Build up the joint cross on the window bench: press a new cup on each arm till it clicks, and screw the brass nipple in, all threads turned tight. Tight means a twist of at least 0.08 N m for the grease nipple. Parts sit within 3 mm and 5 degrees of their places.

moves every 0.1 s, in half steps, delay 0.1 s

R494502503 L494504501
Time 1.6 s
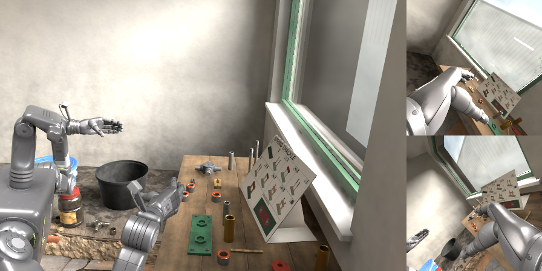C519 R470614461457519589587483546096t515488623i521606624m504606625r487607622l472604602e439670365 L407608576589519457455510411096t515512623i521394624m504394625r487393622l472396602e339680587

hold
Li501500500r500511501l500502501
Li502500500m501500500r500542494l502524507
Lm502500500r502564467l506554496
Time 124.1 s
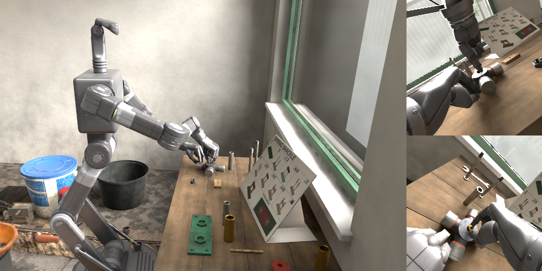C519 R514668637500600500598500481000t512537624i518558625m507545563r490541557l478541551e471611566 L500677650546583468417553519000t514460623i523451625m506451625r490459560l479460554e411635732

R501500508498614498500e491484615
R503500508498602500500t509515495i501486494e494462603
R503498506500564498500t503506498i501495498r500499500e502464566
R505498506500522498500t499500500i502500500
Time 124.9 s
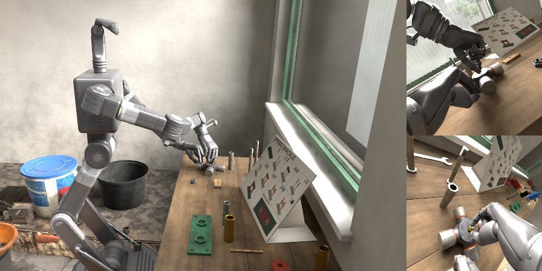C519 R514667638500600499566499425003t508535624i518560626m507545563r490542556l478541551e471608585 L500677650546583468417553519000t514460623i523451625m506451625r490459560l479460554e411635732

R500504500500380502500t505493500i499506500m500499505r500499502l500499503
R500504500500380502500t506493501i498505500m500499506r500499506e510466389
R500504500500378502500t504496501m500500506r500499505l501498506
R502502500500380502500i498501500m500500506l500500504e502454411
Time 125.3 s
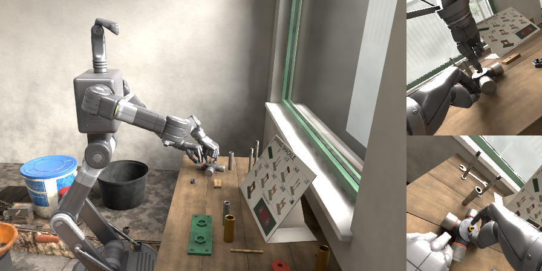C519 R514667638500600499600500496011t512528624i517565626m507544567r490541559l478540553e474603564 L500677650546583468417553519000t514460623i523451625m506451625r490459560l479460554e411635732

R502502502500392502500t501500500m500500505r500500502l500500503
R504502502502406502500m500499504r500500502l500500502e504446461
R502504502502416502500m500500502r500500502
R506502501502426500500r500500502
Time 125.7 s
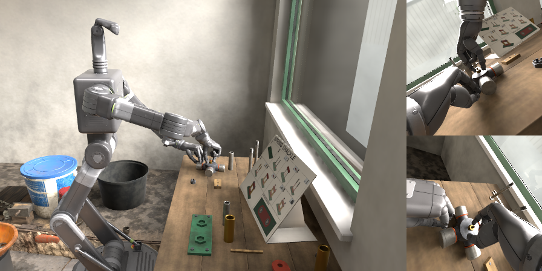C519 R514668638500600498576501565013t515527624i516566626m507544573r490540563l478540558e475594552 L500677650546583468417553519000t514460623i523451625m506451625r490459560l479460554e411635732

R506502503502436500500r500500502l501500501
R506500503500442500500
R504502504500442500500
R502502504500436500500r500500501e490554505
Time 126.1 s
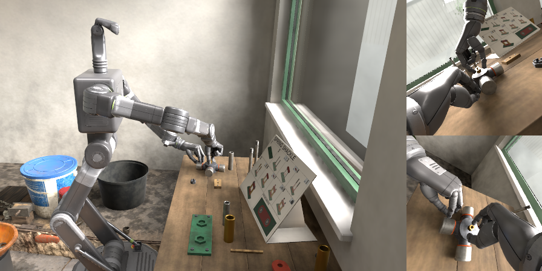C519 R515667638501600499540501592013t515527624i515566626m507544574r490540565l479539559e476590552 L500677650546583468417553519000t514460623i523451625m506451625r490459560l479460554e411635732

R502504502500428502500e486574519
R502504502500422502500e488572543
R502504502500414500500
R502504502500406500500
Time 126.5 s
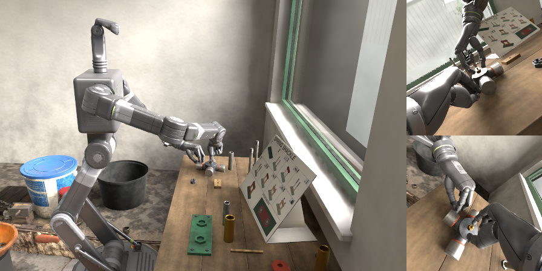C519 R515667638500600499495501600013t515527624i515566626m507544574r490540566l479540559e473602556 L500677650546583468417553519000t514460623i523451625m506451625r490459560l479460554e411635732

R500502504500426500500
R500502504500460500500
hold
hold
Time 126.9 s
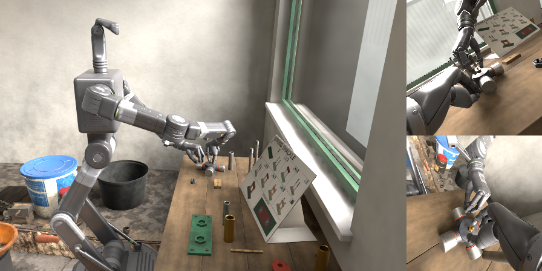C519 R515667638500600500449500586013t515527624i515566626m507544574r490540566l479540559e474604571 L500677650546583468417553519000t514460623i523451625m506451625r490459560l479460554e411635732

hold
R502506502500504500500
R500508504500508500500
R500508502500510500500
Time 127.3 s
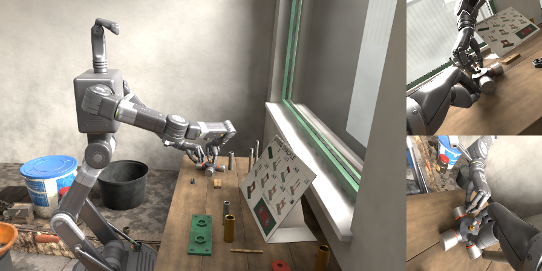C519 R515667638501600500449500586013t515527624i515566626m507544574r490540566l479540559e474604571 L500677650546583468417553519000t514460623i523451625m506451625r490459560l479460554e411635732

R502508502500512500500
R502508502500512502500
R502510502500512502500
hold
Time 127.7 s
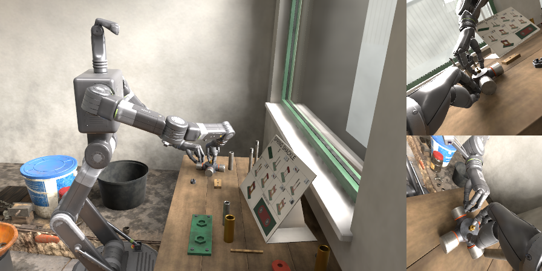C519 R515668638500600500456500590013t515527624i516566625m507544574r490540566l479540559e474605569 L500677650546583468417553519000t514460623i523451625m506451625r490459560l479460554e411635732

Ri499501500
R502510502498500500500
Rt500503500i499498500
Rt500505500i500496500
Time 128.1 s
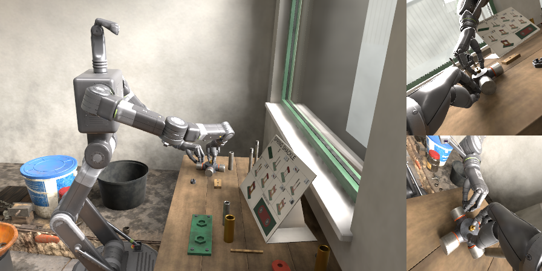C519 R515668638500600500459500591013t515527624i515566625m507544574r490540566l479540559e473605568 L500677650546583468417553519000t514460623i523451625m506451625r490459560l479460554e411635732

hold
R502510500t500505500i500495500
Rt500504500
Rt500504500i500495500
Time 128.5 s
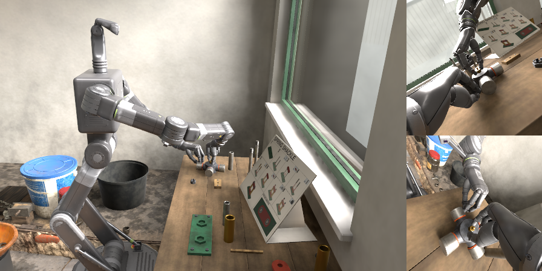C519 R515668639500600500459500591007t515531624i515563625m507544574r490540566l479540559e473605568 L500677650546583468417553519000t514460623i523451625m506451625r490459560l479460554e411635732

Rt500499500i501494500
Ri501493500
Ri501492500
Ri501491499
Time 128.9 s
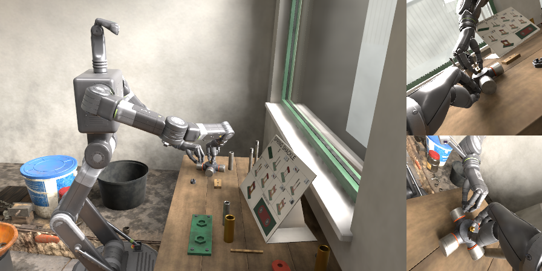C519 R515668639500600500459499591005t515532625i515560626m507544574r490540566l479540559e473605568 L500677650546583468417553519000t514460623i523451625m506451625r490459560l479460554e411635732

Rt501507498i502491497
Rt502519494i503481492m500500498r500501498l500500498
Rt504530488i506472485m500500497r500500497
Rt504532486i506470483m500500497l500500497
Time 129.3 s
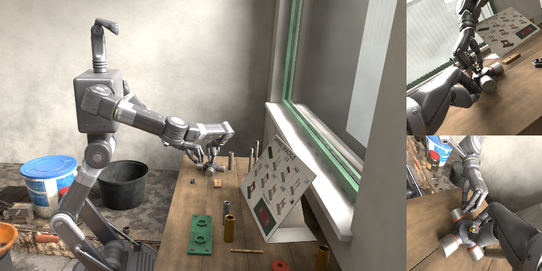C519 R515668639500600500459500591003t515532624i516556626m507544574r490540566l479540559e473605568 L500677650546583468417553519000t514460623i523451625m506451625r490459560l479460554e411635732

R502510498498504500500t504532486i506470484m500500497r500500497
R502510498498522500500m500500497r500500497l501500498
R502510498498544498500m500500497r500500497l501501498
R502510498498558498500m500500497r500500497l501501498
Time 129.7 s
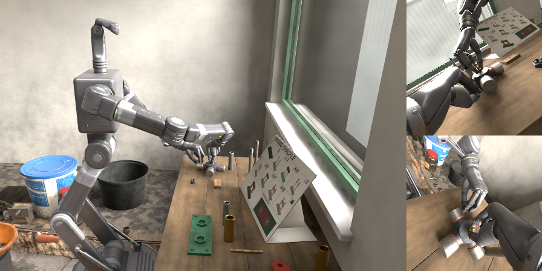C519 R515668638499600500464500593002t514533624i516555626m507544570r490540562l479540556e473606566 L500677650546583468417553519000t514460623i523451625m506451625r490459560l479460554e411635732

R502510498498560500500
R502510498498562500500t508531486m500500497r500500497l500500498e497484446
R502510500498558500500e500476456
R502510500500546500500t512531487m500500497r499501498l500500498
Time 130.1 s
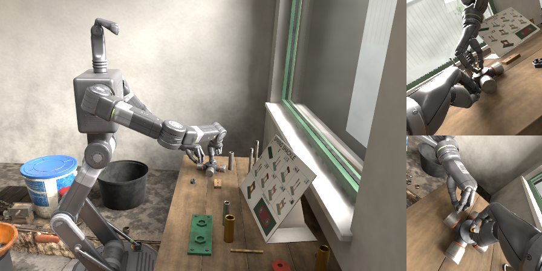C519 R515668638500600499503501600001t509534623i517554625m507544567r491540559l479541554e472605555 L500677650546583468417553519000t514460623i523451625m506451625r490459560l479460554e411635732

R502510500500534500500
R502510498500526500500t515531487i505473486m500501498l500501499
R500510500498524500500
R500510500498524500500t516531486r500501499l500501499
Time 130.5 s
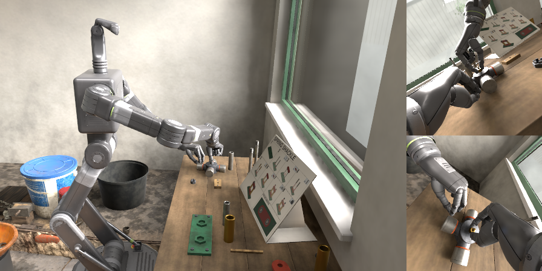C519 R515668638500600501528500596000t508533623i517554625m507544564r490541557l479541552e472603550 L500677650546583468417553519000t514460623i523451625m506451625r490459560l479460554e411635732

R500510500498524500500
R500510500498524500500
R498510500498522500500r500502499
R498510500498522500500
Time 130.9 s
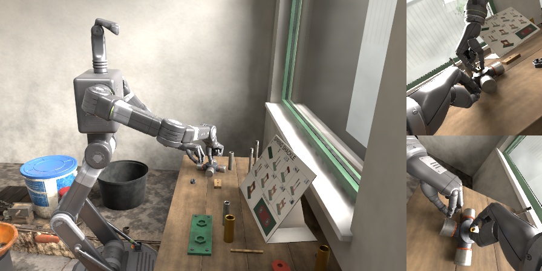C519 R515668638500600500543500590002t511533624i516555626m507545563r490541556l478542551e472602549 L500677650546583468417553519000t514460623i523451625m506451625r490459560l479460554e411635732

R496510502498524500500
R496510502498524500500
R496510502498524500500
R496510502498522502500e500500502
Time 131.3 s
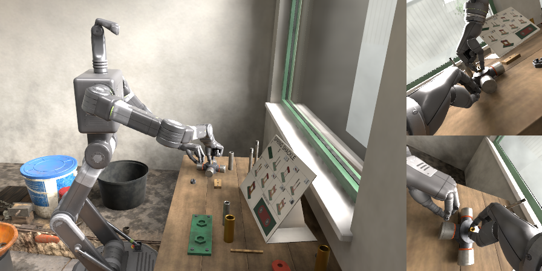C519 R515668638501600500557499582002t513533624i516555626m507545563r490543556l478542551e472602548 L500677650546583468417553519000t514460623i523451625m506451625r490459560l479460554e411635732

R496510504498524502500
R496510504498524502500
R496510504498522500500
R496510504498522500500t512532486i506473486
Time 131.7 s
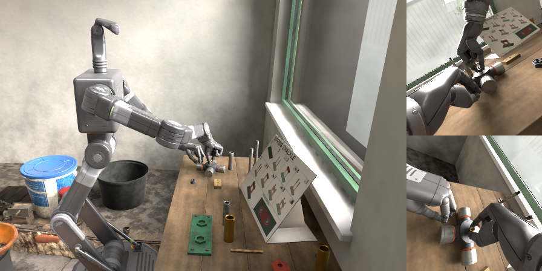C519 R515668638500600500569500572002t513533624i516555626m507545563r490543556l478542551e472603549 L500677650546583468417553519000t514460623i523451625m506451625r490459560l479460554e411635732

R496510504498524500500
R496510504498524502500
R497510506500522502500
hold
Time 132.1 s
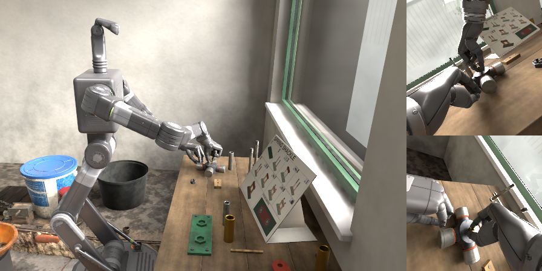C519 R515668637500600500579500561002t516533624i516555626m507545563r490543556l478542551e471605550 L500677650546583468417553519000t514460623i523451625m506451625r490459560l479460554e411635732

R495510507498506500500
hold
Rt508533485
hold
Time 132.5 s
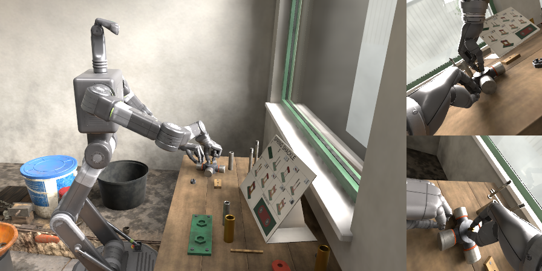C519 R515668637501600500583500556003t517533624i516555626m507545563r490543556l478542551e471606550 L500677650546583468417553519000t514460623i523451625m506451625r490459560l479460554e411635732

hold
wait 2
Rt507533485
hold
hold
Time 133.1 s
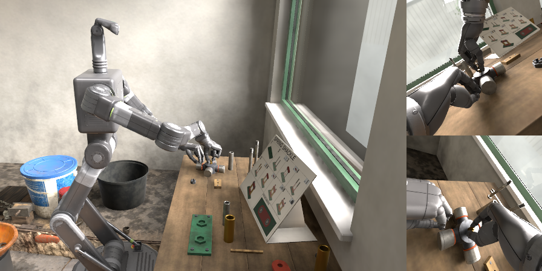C519 R515668637501600500583500556003t517533624i516555626m507545563r490543556l478542551e471606550 L500677650546583468417553519000t514460623i523451625m506451625r490459560l479460554e411635732

R499510506500518502500
R499510506500538502500t506532485
R499510506500550502500e501514528
R499510508498550500500e503508532
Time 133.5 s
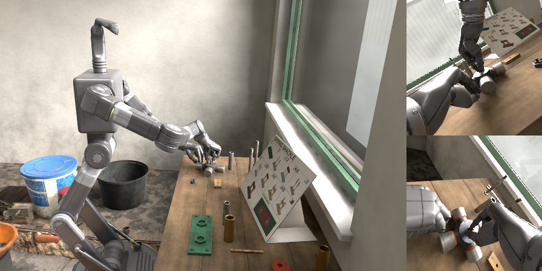C519 R515668637500600500591500542003t517532624i516555626m507545563r490543556l478542551e471608552 L500677650546583468417553519000t514460623i523451625m506451625r490459560l479460554e411635732

R499510506498542500500e503508530
R499510506498532500500
R499510506500524502500
R499510506500524502500
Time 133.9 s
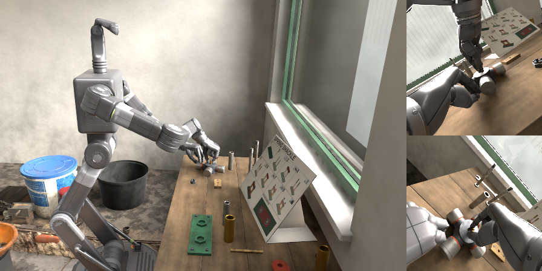C519 R515668637501600500599499517003t516533624i516555626m507545563r490543556l478542551e471610557 L500677650546583468417553519000t514460623i523451625m506451625r490459560l479460554e411635732

R499510506500524502500
R501510508498524502500
R501510508498522502500
R501510506498522500500
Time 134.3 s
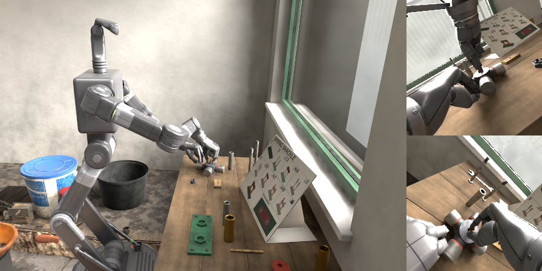C519 R515668637500600500600500501003t516532624i516555626m507545563r490543556l478542551e471611560 L500677650546583468417553519000t514460623i523451625m506451625r490459560l479460554e411635732

R499510506500524500500
R501510506500524502500
R501510508498524502500
R501510508498524502500
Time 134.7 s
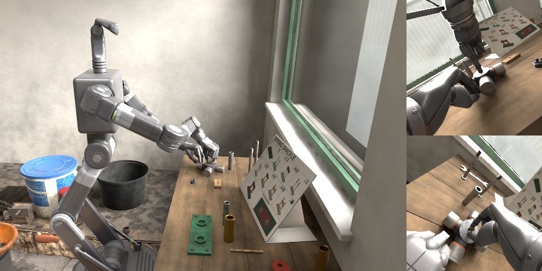C519 R515668637500600500599500486003t516532624i516555626m507545563r490543556l478542551e470613564 L500677650546583468417553519000t514460623i523451625m506451625r490459560l479460554e411635732

R501510506500524500500
R501510506500522502500 Lt499496499
R501510506500522502500e500498524
R501510508500524502500
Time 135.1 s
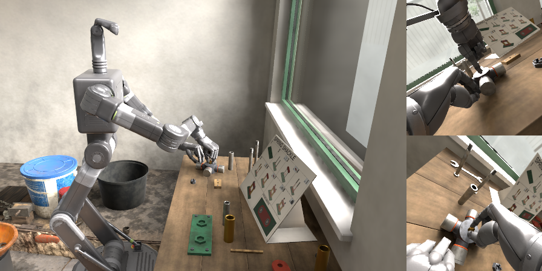C519 R515668637500600500596500471002t515533624i516555626m507545563r490543556l478542551e470614569 L500677650546583468417553519000t514460624i523451625m506451625r490459560l479460554e411635732

R501510506500524500500
R501510506500524502500 Lt500496499
R503510508498522502500
R503510508498522502500
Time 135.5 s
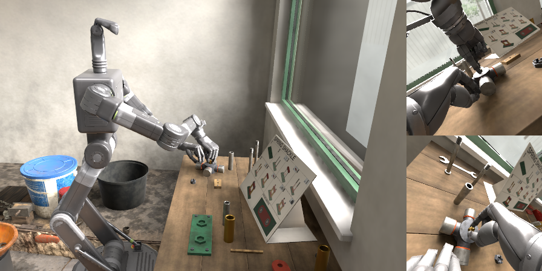C519 R514668637501600500590500456002t515533624i516555626m507545563r490543556l478542551e469614573 L500677650546583468417553519000t514459624i523451625m506450625r490459560l479460554e411635732

hold
R503510506500506502500
hold
hold
Rt504517494i502486494
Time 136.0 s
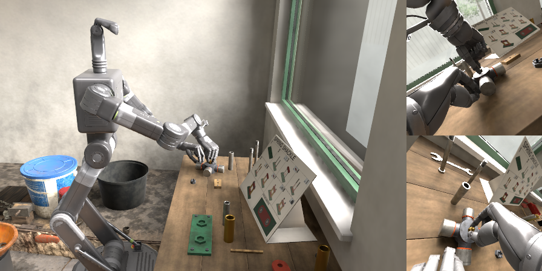C519 R514668637500600499586499449003t514532624i516555626m507545563r490543556l478542551e469615576 L500677650546583468417553519000t514459624i523451625m506450625r490459560l479460554e411635732

Rt500501500i500499500
Rt500499500i500501500
Rt501499500i500502500
Rt501499500i500503500
Rt501498500i499503500
Rt502492500i499512500m500498503r500498504l500499503
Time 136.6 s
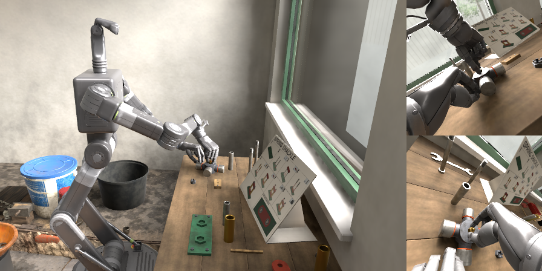C519 R515668638500600499586500449006t513530624i516556625m507545563r490543556l478542551e469615576 L500677650546583468417553519000t514459624i523451625m506450625r490459560l479460554e411635732

Rt502491500i499514500m500497505
Rt502491500i499515500m500499507r500498507l501498506
Ri499511500l500499503
R498508502t501499500m499501507r500499506l501499505
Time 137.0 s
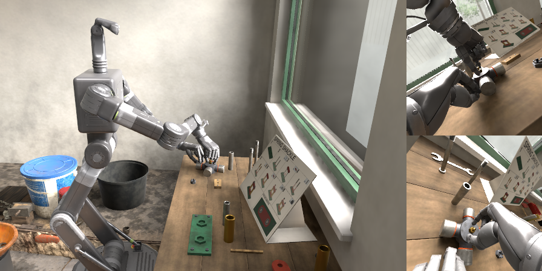C519 R515668638500600500586500449016t515524624i515567625m507542568r490541560l478540554e469615576 L500677650546583468417553519000t514459624i523451625m506450625r490459560l479460554e411635732

R498506502t501512499i501491499m499501503r500500503l500499502
R496506502500502500500t502523495i503478495m500500499r500500499l501500500
R496504502t503532489i505468489r500500497l501500497
R498502502500486502500t502525490i504476490m500500497r500500497
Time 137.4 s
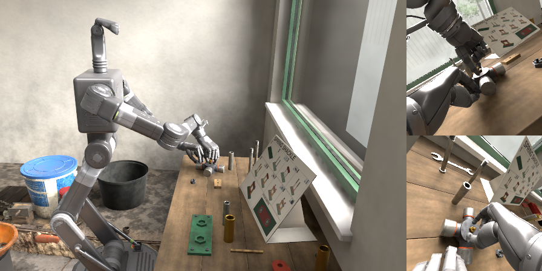C519 R514668638500600500586500449007t516532623i516563624m506544572r490540565l479539558e469615576 L500677650546583468417553519000t514459624i523451625m506450625r490459560l479460554e411635732

R500502502500458502500t501515495i501485495m500500497r500500497l501501498
R502500502502428500500t501506499i497494499m500500497r500500497l500500498e513478426
R504502502502402500500t503498501i494503501m500500497l500500498
R502504498500384500500t503495501i497505501m500500497r500500497l500500498
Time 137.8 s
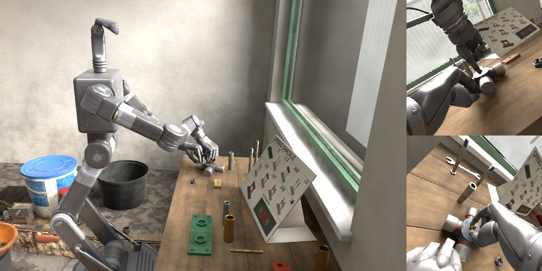C519 R514668638500600500596500471001t514535622i518559624m506543568r490540561l479540555e470614569 L500677650546583468417553519000t514459624i523451625m506450625r490459560l479460554e411635732

R502504500500378500500i498505501m500501498r500501498l500501499e505460403
R502504500500386500500t499499501i499501501m500500501r499501500l500501501
R502504502502398502500t499494501i500506501m500500509r500500507l500499507e511444449
R502506502502410502500t499495501i500506501
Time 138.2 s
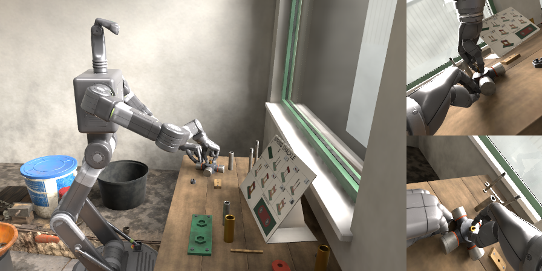C519 R514668638500600499588501547008t516531624i515563625m506544566r490541559l479540553e471607552 L500677650546583468417553519000t514459624i523451625m506450625r490459560l479460554e411635732

R502506502502420502500
R502506502502426500500i499505501
R504506502500430500500
R502506504500432500500 Lt500497499
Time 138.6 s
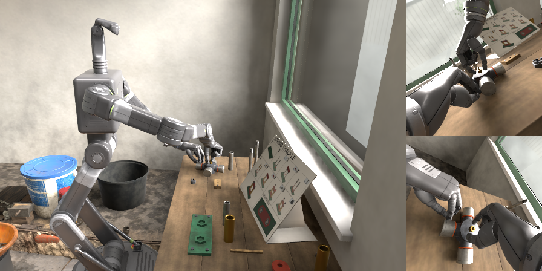C519 R514668638500600500549500587014t515526624i515568625m506544574r490540566l479539560e473599548 L500677650546583468417553519000t514459624i523451625m506450625r490459560l479460554e411635732

R500506504500432502500
R500506504502434502500
R498506504500454500500
R500504502500478500500i500499500
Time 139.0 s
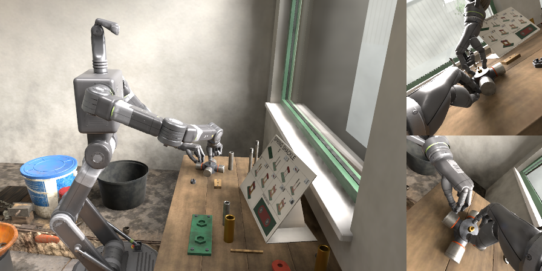C519 R514668638500600501506499600015t515526625i515569626m506544574r490540566l479539560e473603553 L500677650546583468417553519000t514459624i523451625m506450625r490459560l479460554e411635732

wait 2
Ri500499500
Rt499500500i500498500
hold
R502506502498502500500
R502506502498506500500
